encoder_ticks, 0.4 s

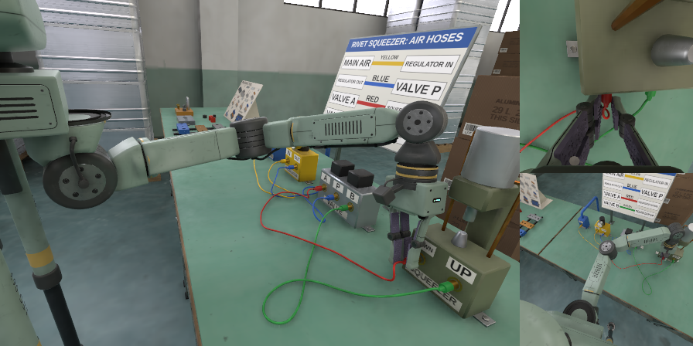R joints -2 94 76 74 83 95 118, 705 -389 63, -7 -19 -98, -20 -96 20, 13. Torso joints 582. Base. Camera 246 -564 382, 52 76 -38, 83 -55 4
2025,3117,2914,2893,2990,3132,3390,13,582,0,0,2048

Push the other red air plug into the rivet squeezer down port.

2035,3118,2917,2861,2998,3128,3412,0,582,0,0,2048
